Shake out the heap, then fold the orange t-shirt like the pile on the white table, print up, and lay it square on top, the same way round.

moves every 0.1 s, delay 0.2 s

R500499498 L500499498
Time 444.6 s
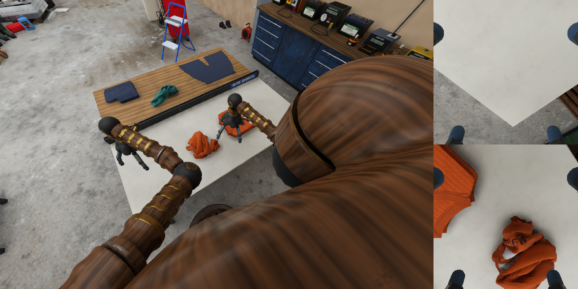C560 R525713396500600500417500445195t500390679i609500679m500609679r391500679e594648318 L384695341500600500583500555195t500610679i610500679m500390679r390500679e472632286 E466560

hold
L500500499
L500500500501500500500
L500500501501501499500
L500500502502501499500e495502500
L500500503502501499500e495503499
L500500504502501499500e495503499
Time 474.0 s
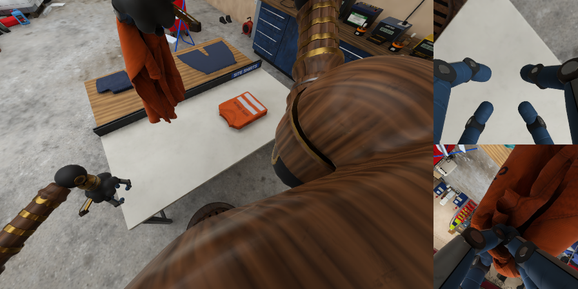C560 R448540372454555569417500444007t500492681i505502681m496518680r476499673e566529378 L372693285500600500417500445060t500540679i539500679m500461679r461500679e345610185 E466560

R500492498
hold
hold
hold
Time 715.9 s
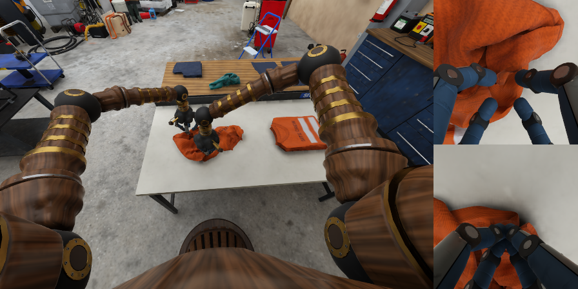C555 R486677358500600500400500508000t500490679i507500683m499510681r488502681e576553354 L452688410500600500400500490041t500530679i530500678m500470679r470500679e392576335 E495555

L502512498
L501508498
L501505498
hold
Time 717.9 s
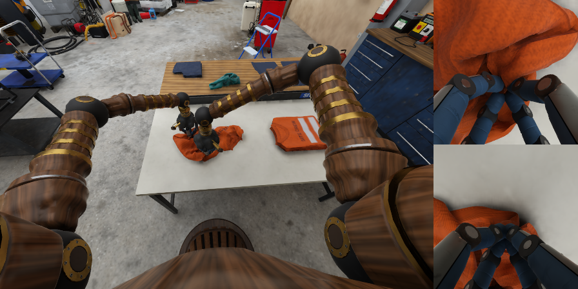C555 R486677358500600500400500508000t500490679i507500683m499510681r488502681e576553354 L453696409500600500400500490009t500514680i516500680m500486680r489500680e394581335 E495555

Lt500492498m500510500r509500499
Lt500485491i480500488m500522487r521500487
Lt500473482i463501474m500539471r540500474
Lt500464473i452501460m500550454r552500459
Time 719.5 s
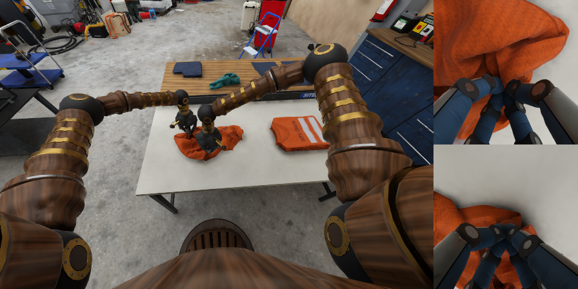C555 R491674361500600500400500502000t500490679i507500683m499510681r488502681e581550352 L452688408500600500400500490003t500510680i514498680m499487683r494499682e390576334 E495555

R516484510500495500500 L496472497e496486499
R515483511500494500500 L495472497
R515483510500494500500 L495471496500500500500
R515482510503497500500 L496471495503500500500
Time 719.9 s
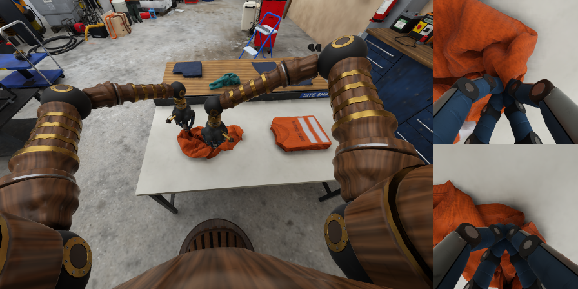C555 R498667366499600500400499493000t500490679i507500683m499510681r488502681e588546350 L450677407500600501400500490003t500510680i514498680m499487683r494499682e386568332 E495555

R514480511507499500500e510482493 L495469496506500501500e487479493
R514478512508500500500e510478492 L494469495507500501500e487477492
R515476512508500500500 L494469495508500501500e487478491
R515475514508500501500 L494469495508500501500e487479490
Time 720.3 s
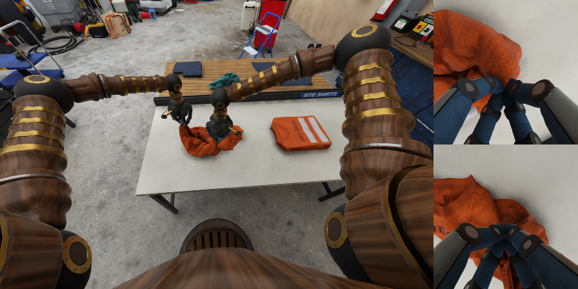C555 R505659371499600508401500490000t500490679i507500683m499510681r488502681e594537346 L447663406499600508400500490003t500510680i514498680m499487683r494499682e379558329 E495555

R514474515508500501500 L494469495507500500500e487480489
R514473516508500501500e521496490 L493468496507500500500e488480489
R514472515508500501500e524502490 L493468495508500501500
R515471515508501501500e521501490 L494467495508500501500
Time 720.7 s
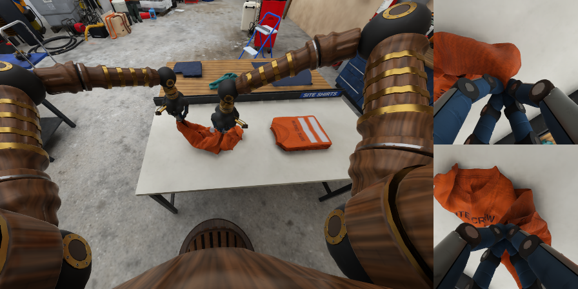C555 R511647379498598520401500490000t500490679i507500683m499510681r488502681e602529341 L444650405498598520400500490003t500510680i514498680m499487683r494499682e372547323 E495555

R514469516509501500500e522503490 L494466495508500501500
R512469516509500500500e520500490 L493466495507500501500
R512469516508500501500e519502490 L493467495507500501500
R511468516508500501500e519506491 L494466496508500501500
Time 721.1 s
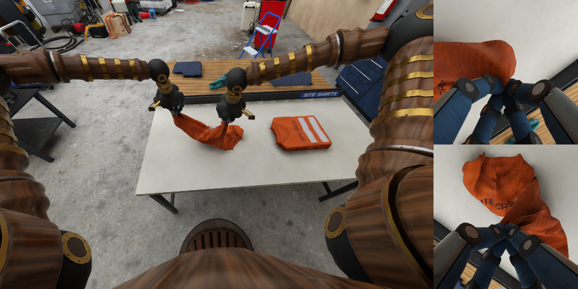C555 R517634387497595532400500490000t500490679i507500683m499510681r488502681e612529336 L441635404497595532400500490003t500510680i514498680m499487683r494499682e367537317 E495555

R511468516508500501500 L495466496508500501500
R510467515508500501500e512497491 L495465496508500500500
R508466514508500500500e513506493 L495466496508500501500e490495488
R507466513509500500500e511505494 L497465496508500501500e488504489
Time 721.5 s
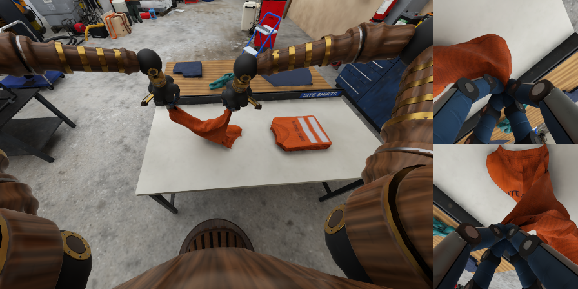C555 R521621394496591541400500490000t500490679i507500683m499510681r488502681e618529332 L439622403496591542400500490003t500510680i514498680m499487683r494499682e364530311 E495555

R506466513509500501500e508495492 L497465497508500501500
R505466512508500501500e505488492 L498465498508500501500e493496491
R504466510508500501500e506500495 L499464497508500501500e492506493
R503465509508500501500e507510498 L499464498507500501500e493504494
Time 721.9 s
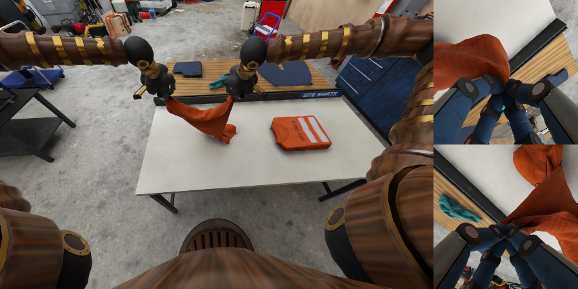C555 R524605401494584553401500490000t500490679i507500683m499510681r488502681e624526327 L437605402495584554400500490003t500510680i514498680m499487683r494499682e358526304 E495555

R502466509508501501500 L500464499507500501500e497496494
R503465509508501500500 L501463500507500501500e496503497
R502465508507500500500 L500463500507500500500e496507498
R501463508507500501500e504507500 L499463500507500500500
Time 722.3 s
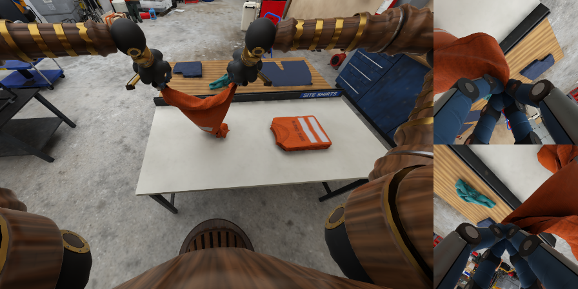C555 R525589406494578563400500490000t500490679i507500683m499510681r488502681e626525324 L437588402494578563400500490003t500510680i514498680m499487683r494499682e355527300 E495555

R501463508508500501500e504514503 L500462501507500501500
R503463508508500501500e502502500 L501462502507500501500e501494498
R503463507507500501500e500491497 L501461502507500501500e499508503
R501462507507500501500 L500461502508500501500e500506503
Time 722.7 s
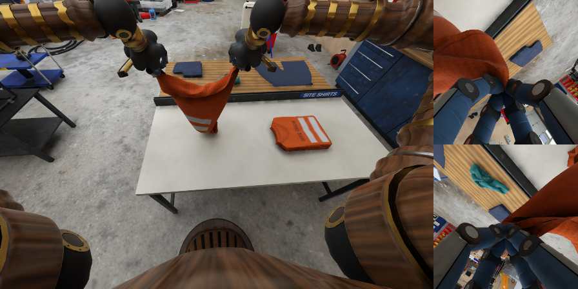C555 R526573410493571570400500490000t500490679i507500683m499510681r488502681e628526323 L437572404493571570400500491003t500510680i514498680m499487683r494499682e354524297 E495555

R500460507507500500500e498500501 L499461502508499501500
R501459506508500500500e498509506 L499460502507499501500
R501460506508500501500 L501460503507500501500e502500503
R502460506507500501500 L501459504508500501500e501510508
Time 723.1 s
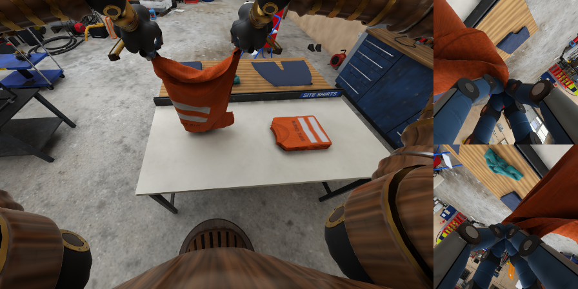C555 R526555414492563577401500490000t500490679i507500683m499510681r488502681e629524323 L437555406492563577401500490003t500510680i514498681m499487683r494499682e354522296 E495555

R501459506507500501500 L499460505508500501500
R500457505508500501500e494506508 L499459505507500501500
R500458504508501501500e494509510 L500459504507500501500
R501458504508501501500e494497504 L500458504508500500500e505506510
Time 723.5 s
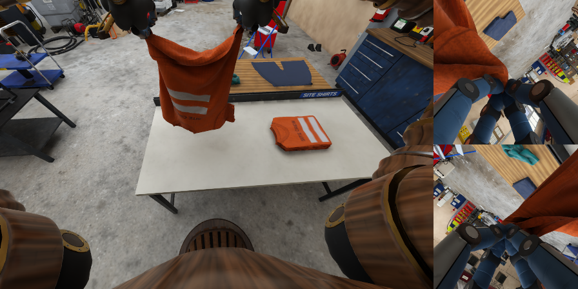C555 R527537417491555583401500490000t500490679i507500683m499510681r488502681e628523323 L436537408492555583400500490003t500510680i514498681m499487683r494499682e355521297 E495555

R501457504507500500500e494489499 L500458504508500500500e505510513
R500456504507500500500e492498505 L499458506507500501500e507498507
R499458502507500501500e491507511 L499460505507500501500e507489502
R500475501505500501500e494507508 L500475502
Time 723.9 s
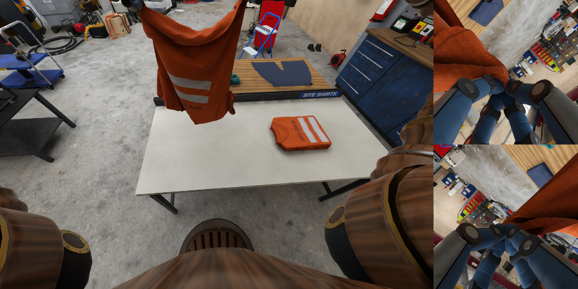C555 R527518420491546588400500490000t500490679i507500683m499510681r488502681e625520323 L436518411491546588400500490003t500510680i514498681m499487683r494499682e357521300 E495555

R501491500
L501499499502500500500
hold
L500499498
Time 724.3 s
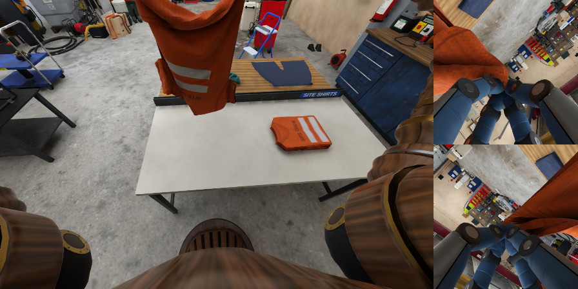C555 R527511421491542590400500490000t500490679i507500683m499510681r488502681e624521325 L436512413491542590400500490003t500510680i514498681m499487683r494499682e358518299 E495555

hold
hold
R500499497 L500499497
L499499497
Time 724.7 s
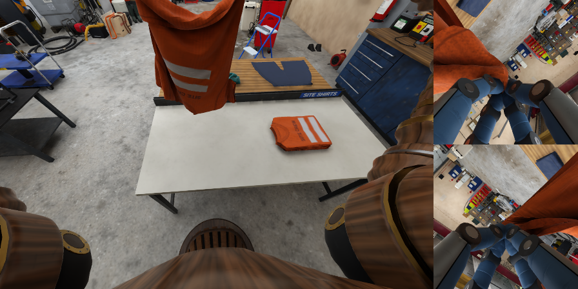C555 R527512421491542590400500490000t500490679i507500683m499510681r488502681e624521325 L436512412491542591400500490003t500510680i514498681m499487683r494499682e358519299 E495555

hold
R500499498
hold
hold
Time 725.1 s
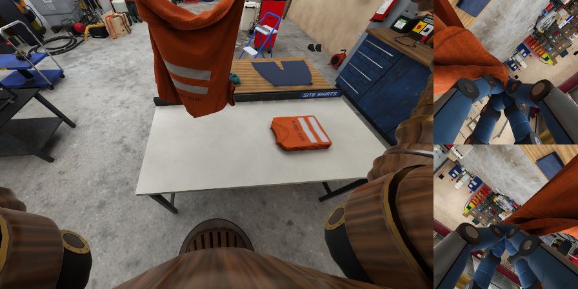C555 R527512421491542590400500490000t500490679i507500683m499510681r488502681e624521325 L436512412491542591400500490003t500510680i514498681m499487683r494499682e358519299 E495555

R500499498
hold
hold
hold
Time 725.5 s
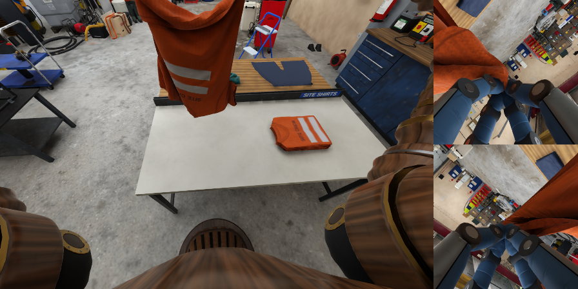C555 R526512420491542590400500490000t500490679i507500683m499510681r488502681e624521325 L436512412491542590400500490003t500510680i514498681m499487683r494499682e358519299 E495555

R503498502 L496504501
R505496505 L492508504
R506495507 L491510505499500500500
R505495507 L491509505
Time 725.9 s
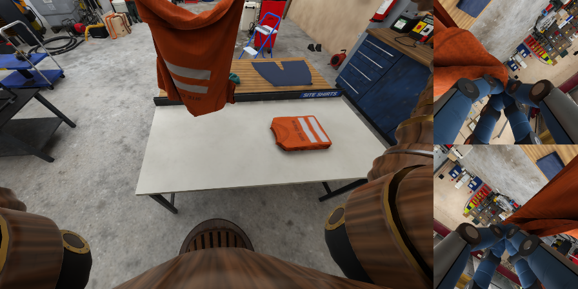C555 R528511422491542590400500490000t500490679i507500683m499510681r488502681e624521325 L434514413491542590400500490003t500510680i514498681m499487683r494499682e357521299 E495555

R506495506 L491509505
R506495506 L491510504
R506495506 L491509504
R505495506 L491509505
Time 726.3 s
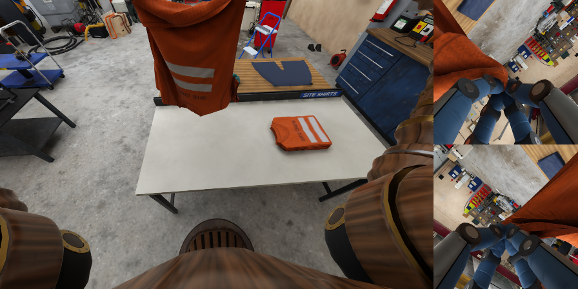C555 R530509426491542590400500490000t500490679i507500683m499510681r488502681e624522325 L430518416491543590400500490003t500510680i514498681m499487683r494499682e355524299 E495555

R505495506 L491509505
R506495507 L491510505
R507495507 L491509505e497507500
R506496505 L491508504
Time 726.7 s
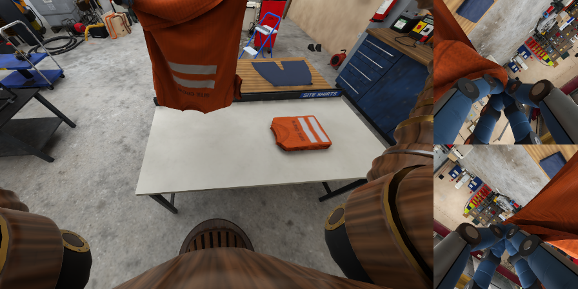C555 R532508429491542590400500490000t500490679i507500683m499510681r488502681e624522325 L426523419491543590400500490003t500510680i514498681m499487683r494499682e353528298 E495555

R504497502 L495504501
L499501499
hold
hold
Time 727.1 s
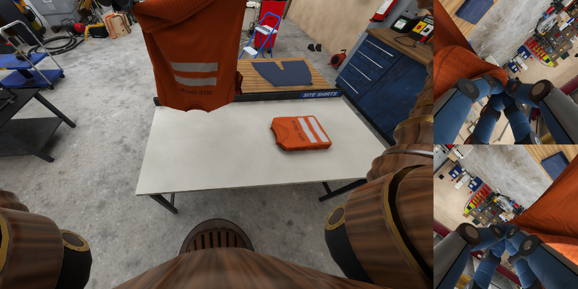C555 R534507431491542590401500490000t500490679i507500683m499510681r488502681e624522325 L424526421491543590400500490003t500510680i514498681m499487683r494499682e352530297 E495555

hold
hold
hold
hold
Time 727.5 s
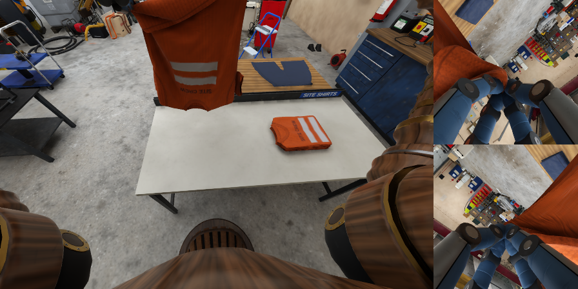C555 R534507431491542590400500490000t500490679i507500683m499510681r488502681e624522325 L424526421491543590400500490003t500510680i514498681m499487683r494499682e352530297 E495555

hold
hold
hold
hold
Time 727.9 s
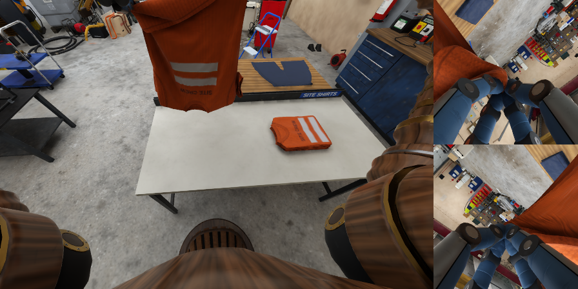C555 R534507431491542590400500490000t500490679i507500683m499510681r488502681e624522325 L424526421491543590400500490003t500510680i514498681m499487683r494499682e352530297 E495555

hold
hold
hold
hold
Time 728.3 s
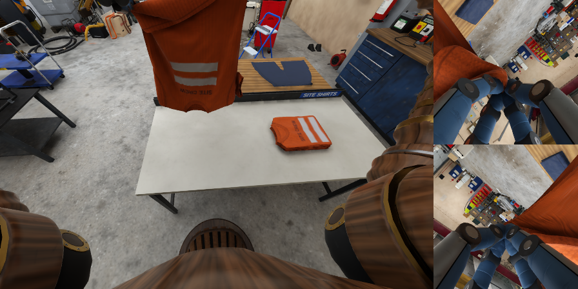C555 R534507431491542590400500490000t500490679i507500683m499510681r488502681e624522325 L424526421491543590400500490003t500510680i514498681m499487683r494499682e352530297 E495555

hold
hold
hold
hold
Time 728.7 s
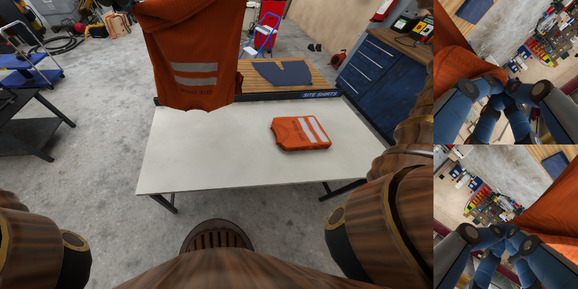C555 R534507431491542590400500490000t500490679i507500683m499510681r488502681e624522325 L424526421491543590400500490003t500510680i514498681m499487683r494499682e352530297 E495555

hold
hold
hold
hold
hold
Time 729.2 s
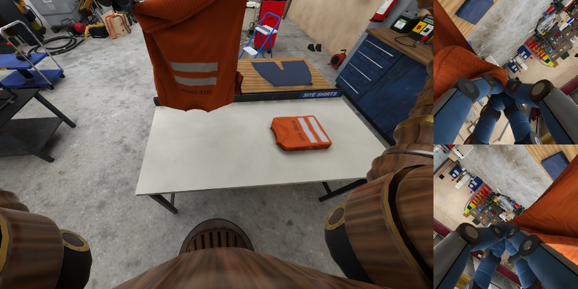C555 R534507431491542590400500490000t500490679i507500683m499510681r488502681e624522325 L424526421491543590400500490003t500510680i514498681m499487683r494499682e352530297 E495555

hold
hold
hold
hold
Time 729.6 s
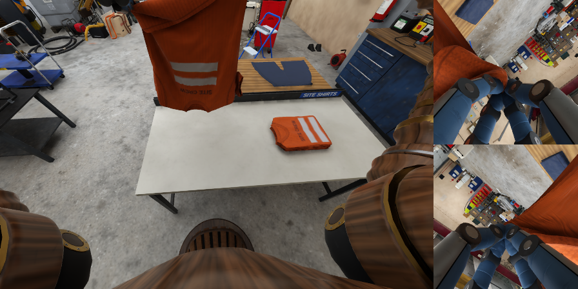C555 R534507431491542590400500490000t500490679i507500683m499510681r488502681e624522325 L424526421491543590400500490003t500510680i514498681m499487683r494499682e352530297 E495555

hold
hold
hold
R500499505 L498500505
R499499512 L497502511
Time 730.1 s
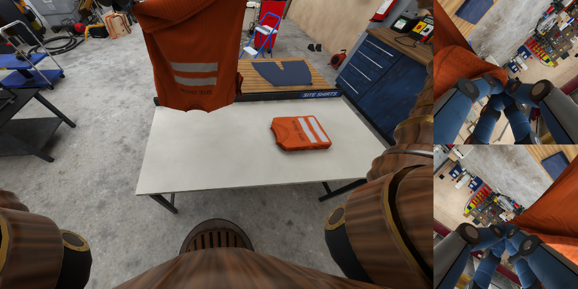C555 R534507431491542590400500490000t500490679i507500683m499510681r488502681e624522325 L424526421491543590400500490003t500510680i514498681m499487683r494499682e352530297 E495555

R499501516 L497504516
R499502518e490501508 L496504518
R498501520500500500500e488500509 L497504519
R498501521 L497504521500500500500
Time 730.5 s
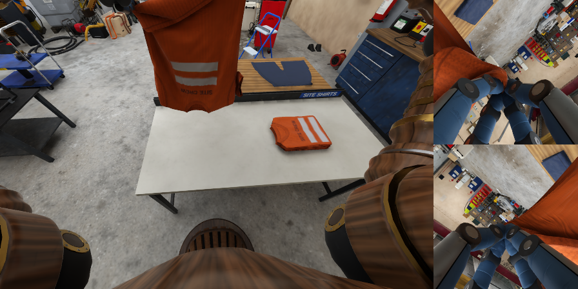C555 R533508438491543590400500490000t500490679i507500683m499510681r488502681e621523328 L422527428491543590400500490003t500510680i514498681m499487683r494499682e353532301 E495555

R498504525499500500500 L496506526499500500500e512504516
R497506530 L496508530e514505518
R497508534499500500500 L496509534499500500500e516507520
R497509536 L496511536e518509522
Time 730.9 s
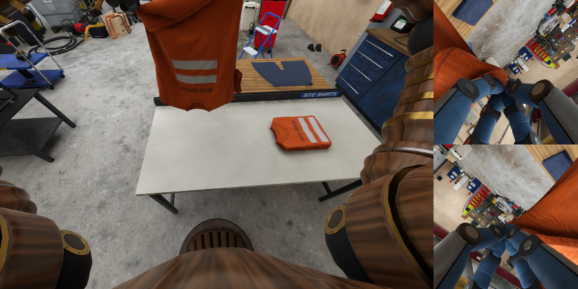C555 R532510450491544589401500490000t500490679i507500683m499510681r488502681e615524333 L421530440491544589400500490003t500510680i514498681m499487683r494499682e357533306 E495555

R497510536500501500500 L495512536499500500500e519509522
R497511536499501499500 L495512536e521508523
R496511535 L496512535500500500500
R497513533500500500500 L496514533499500500500
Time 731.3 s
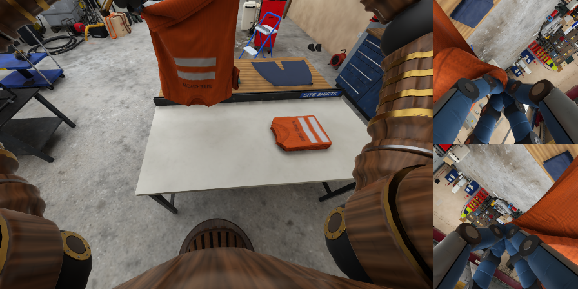C555 R530515467491547588400500490000t500490679i507500683m499510681r488502681e605526339 L419536457492546588400500490003t500510680i514498681m499487683r494499682e365536314 E495555

R497514531500500500500 L496515531
R498515529500500500500 L497515529
R498515524500500500500e474506512 L498516524499500501500
R499516519499500500500 L498516519
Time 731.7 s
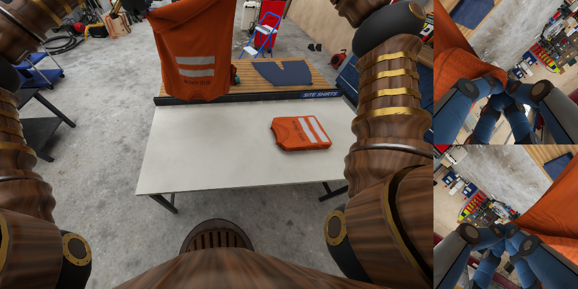C555 R529522482491548587401500490000t500490679i507500683m499510681r488502681e594530344 L417543471492548587400500491003t500510680i514498681m499487683r494499682e373540322 E495555

R500515512 L499516512499499500500
R500516506499501500500 L499516506e511509510
R501517500498501500500 L500517500498500500500e506507505
R501518494496500499500 L500519495496500500500e504507503
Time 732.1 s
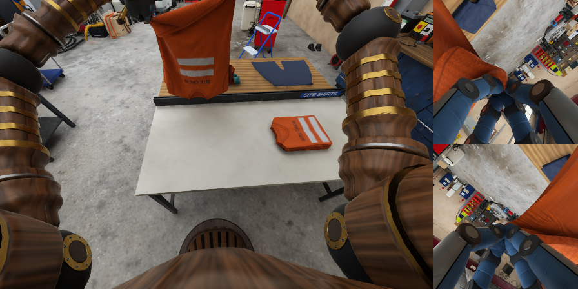C555 R528528488491550586401500490000t500490679i507500683m499510681r488502681e590532346 L417550478491550586400500490003t500510680i514498681m499487683r494499682e378543325 E495555

R502521489495500499500 L501522489495500499500
R502523486495500500500 L502524486495500499500
R503526482495500500500 L501526482495500500500
R503527479495500499500 L502527479495500500500
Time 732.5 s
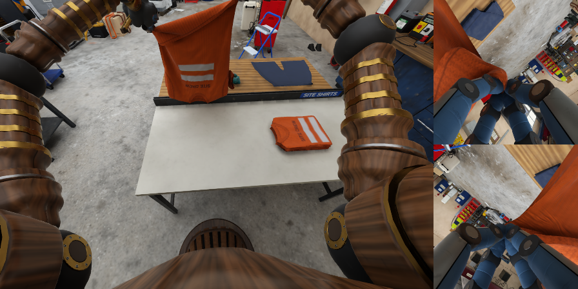C555 R528540485492556583400500490000t500490679i507500683m499510681r488502681e592537347 L417562475492556583400500490003t500510680i514498681m499487683r494499682e376547325 E495555

R504529475495500499500e513512498 L503529476494500500500e491511495
R503530472494500499500e515511497 L503531474494500499500e492511494
R504531470494500500500e515513497 L503531471494500499500e489513493
R503532469494500500500e516515496 L503532470494500500500e490514492
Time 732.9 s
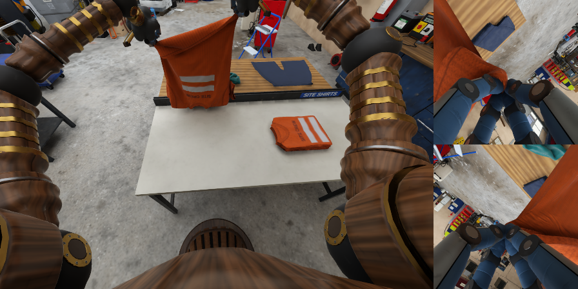C555 R529553475493562578400500490000t500490679i508500683m499510681r488502681e601542345 L418575465492562578401500490003t500510680i514498681m499487683r494499682e370552321 E495555

R504534468494500499500e515516496 L503533469495500500500e490515492
R504534468494500499500e515516495 L503533469495500499500e490515492
R504534467494500500500e514515495 L503532468494500499500
R503532467494500500500 L503533468494501500500
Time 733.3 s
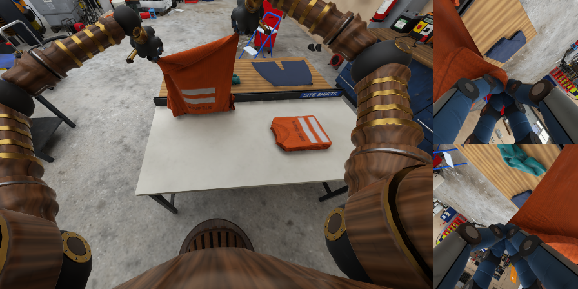C555 R531568462493567573400500491000t500490679i508500683m499510681r488502681e610548342 L419590452492567574401500490003t500510680i514498681m499487683r494499682e363558316 E495555

R503532467494499499500 L504532469494501500500
R504532468494499499500 L503531470494500499500
R504532468493500499500 L504531470493500499500e494512493
R503532468492500499500 L503532469492500499500e494510493
